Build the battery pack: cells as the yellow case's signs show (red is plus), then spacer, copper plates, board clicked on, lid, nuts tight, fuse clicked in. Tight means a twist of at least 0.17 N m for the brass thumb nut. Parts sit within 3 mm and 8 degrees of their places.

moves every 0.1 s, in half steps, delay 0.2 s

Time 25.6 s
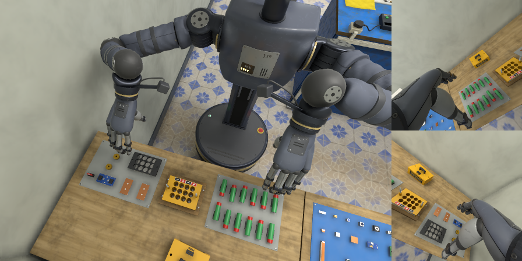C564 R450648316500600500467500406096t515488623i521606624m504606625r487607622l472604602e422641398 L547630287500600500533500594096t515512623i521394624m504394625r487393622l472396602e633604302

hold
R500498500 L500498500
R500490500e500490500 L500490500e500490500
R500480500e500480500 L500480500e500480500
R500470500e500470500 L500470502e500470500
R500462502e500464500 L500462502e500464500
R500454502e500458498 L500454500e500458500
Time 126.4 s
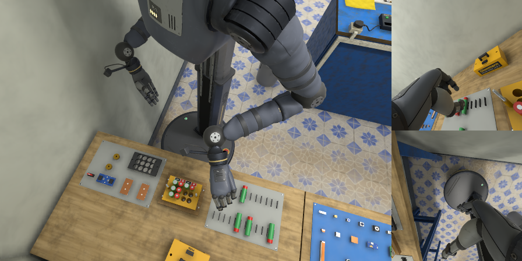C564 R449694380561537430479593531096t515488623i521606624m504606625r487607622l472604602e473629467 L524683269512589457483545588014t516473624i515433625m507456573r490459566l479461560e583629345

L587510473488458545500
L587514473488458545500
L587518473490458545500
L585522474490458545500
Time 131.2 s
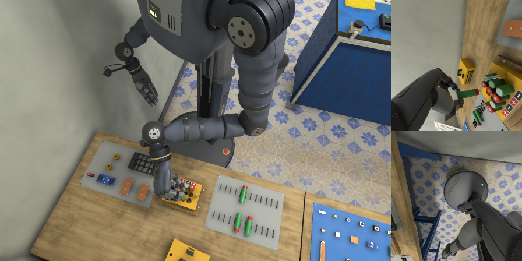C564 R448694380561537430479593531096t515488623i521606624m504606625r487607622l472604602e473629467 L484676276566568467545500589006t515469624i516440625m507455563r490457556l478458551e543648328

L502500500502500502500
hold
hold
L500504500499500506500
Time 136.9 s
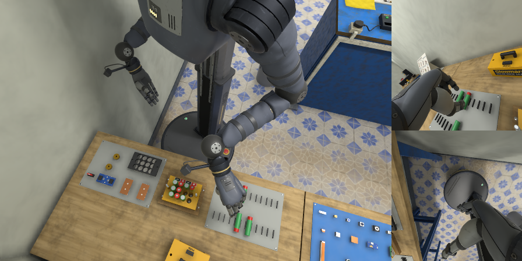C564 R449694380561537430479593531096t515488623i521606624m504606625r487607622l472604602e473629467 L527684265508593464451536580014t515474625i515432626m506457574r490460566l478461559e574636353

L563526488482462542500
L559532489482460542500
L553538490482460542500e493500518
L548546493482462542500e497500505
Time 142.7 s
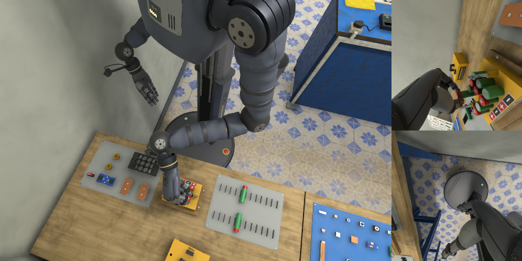C564 R449694380561537430479593531096t515488623i521606624m504606625r487607622l472604602e473629467 L490688274566570472537502593005t515468625i516439625m507455562r490457556l478458551e545648331

hold
L500514500
L500528500
L500530500
L498524500
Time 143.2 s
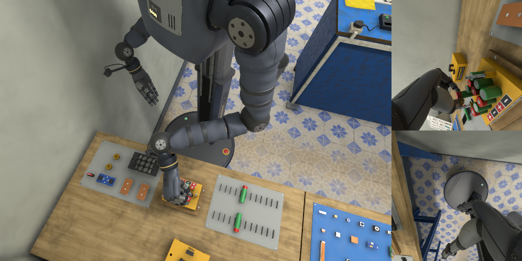C564 R449694380561537430479593531096t515488623i521606624m504606625r487607622l472604602e473629467 L490691274565570472537502593005t515468625i516439625m507455562r490457556l478458551e545648332

L500514500
hold
L500500500
hold
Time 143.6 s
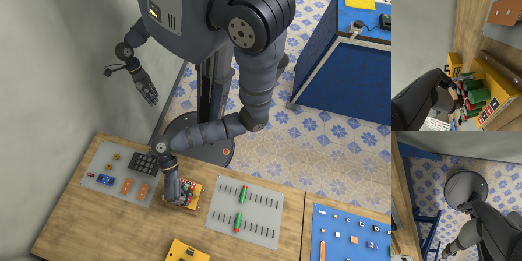C564 R449694380561537430479593531096t515488623i521606624m504606625r487607622l472604602e473629467 L490695274566570472537502593005t515468625i516439625m507455562r490457556l478458551e544648332

Lt501493498i501506498
L500500500t500498499i500502499
Lt500501500i500499500
Lt500502500i500498500
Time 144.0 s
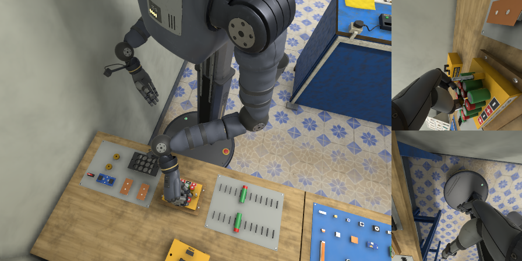C564 R449694380561537430479593531096t515488623i521606624m504606625r487607622l472604602e473629467 L489695274565570472537502593006t515468624i516439625m507455562r490457556l478458551e544648332

Lt500503500i500497500
Lt500504500i500496500
Lt500504500i500496500m500501505r500502504l501502504
Li499497500m500502507l500501503
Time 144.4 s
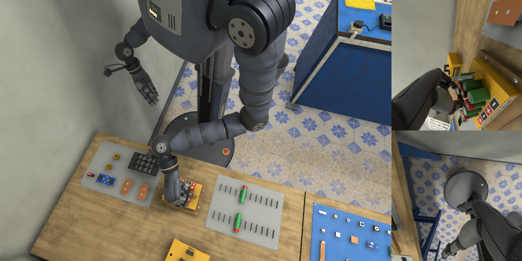C564 R449694380561537430479593531096t515488623i521606624m504606625r487607622l472604602e473629467 L490695274565570472537502593010t515471624i516436625m507455562r490457556l478458551e544648332

Lm500501508r500502506l501502505
Lm500500506l500501503
L500496500m499500505r500500504l500500503
L500476500m499500502r500500502l500500503
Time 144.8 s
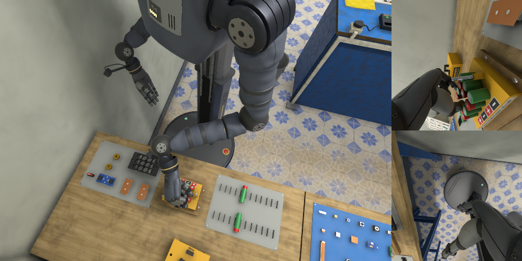C564 R449694380561537430479593531096t515488623i521606624m504606625r487607622l472604602e473629467 L490695274565570472537502593014t515474624i515432625m507457571r490459562l478461556e544648332

L502454500m500500502r500500502l501500502
L511442494r500500502
L522442488500504502500l501500501
L533458483502522510500r500501501e577476477
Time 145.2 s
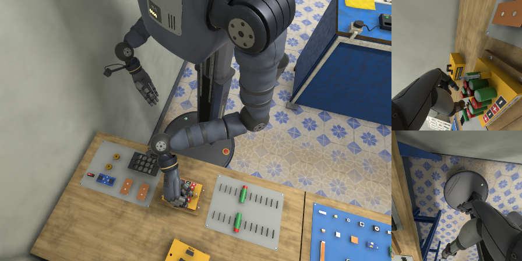C564 R449694380561537430479593531096t515488623i521606624m504606625r487607622l472604602e473629467 L490688274565570472537502593014t515474624i515432625m506457574r490459564l478461559e546648331

L543474482503542518500
L549486480505552524500
L551490480505552528500
L551492478508550531500
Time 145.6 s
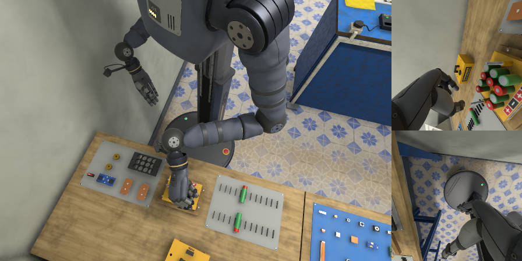C564 R448694380562537430479593531096t515488623i521606624m504606625r487607622l472604602e472629467 L497681270552576461555505583014t515474624i515432625m507457574r490460566l479461559e568638326

L550494476512548532500
L552498472515548534500
L553500469519546533500e568348442
L553504469524544530500e541370449
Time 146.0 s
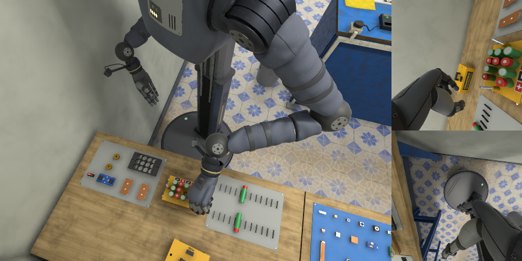C564 R449694380562537430479593531096t515488623i521606624m504606625r487607622l472604602e472629467 L506680265518587454579515559014t515474624i515432625m507457574r490460566l479461559e594609314

L549506468527542525500e523422479
L551514468534542520500e511474504
L557520467539540513500e499510504
L555524467542540506500e482524479
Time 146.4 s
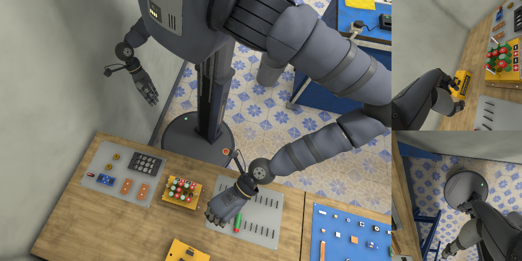C564 R449694380561537430479593531096t515488623i521606624m504606625r487607622l472604602e473629467 L516681258486594470590525535014t515474624i515432625m507457574r490460566l479461559e600591309

L549530468543542500500e462530448
L539532468539540492500e450538438
L532534474534538487500e441554446
L525536481532538484500e428570455
